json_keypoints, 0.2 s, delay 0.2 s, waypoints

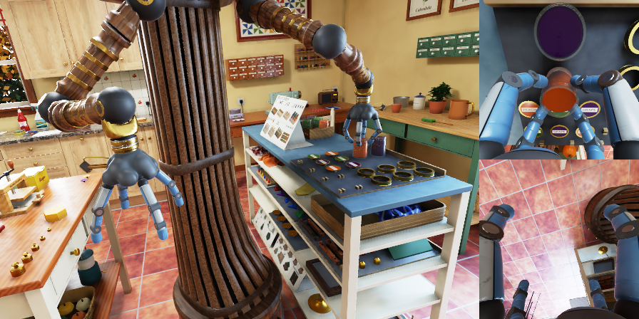R 376 -508 154, 0 0 -100, 0 100 0, 195, tips 0 -110 179, 109 0 179, 0 109 179, -109 0 179. L 444 559 100, 0 0 -100, 96 28 0, 61, tips 0 41 179, 40 0 179, 0 -40 178, -40 -1 178. Base. Camera 1030 -733 505, -71 62 -33, 68 73 -9
{"right": {"points": [376.4, -507.9, 274.0, 376.2, -615.4, 153.8, 376.1, -400.0, 154.2], "thumb": [0.0, -109.6, 178.9], "index": [109.4, 0.0, 179.0], "middle": [0.0, 109.4, 179.0], "ring": [-109.4, 0.0, 179.0]}, "left": {"points": [444.1, 558.8, 220.0, 482.7, 570.3, 99.9, 404.8, 547.8, 100.0], "thumb": [0.0, 40.6, 178.5], "index": [40.3, -0.3, 178.5], "middle": [0.1, -40.2, 178.5], "ring": [-40.4, -0.7, 178.5]}, "base": [0.0, 0.0, 0.000]}

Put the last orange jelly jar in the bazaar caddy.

{"right": {"points": [376.2, -507.9, 274.1, 376.1, -615.5, 154.0, 376.0, -400.1, 154.2]}, "left": {"points": [435.8, 564.4, 248.0, 467.4, 573.7, 127.9, 403.7, 555.4, 128.1], "thumb": [0.0, 19.7, 169.7], "index": [12.2, 0.1, 165.9], "middle": [0.0, -11.8, 165.8], "ring": [-11.5, -0.2, 165.7]}, "base": [0.0, -0.2, -0.001]}
